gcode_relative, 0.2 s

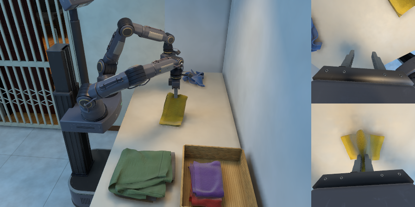R 550 -6 168, 2 0 -100, 3 -100 0, 9. L 480 296 212, 0 0 -100, -64 -77 0, 50. Base. Camera 586 -1425 973, -10 85 -52, 99 11 -1

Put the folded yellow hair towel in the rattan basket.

T1 G91 G1 X1.5 Y0.1 Z27.0 A0.0 B-0.5 C-0.5 S4.4
